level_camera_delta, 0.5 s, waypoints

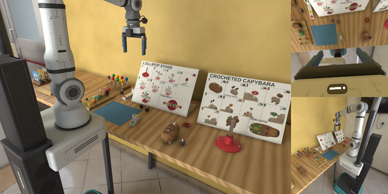R -60 219 1025, 0 100 0, 82 0 -57, 110. Base. Camera 631, 0 43 91, 100 1 0

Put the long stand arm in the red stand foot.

R502500497500501500500 B510498552
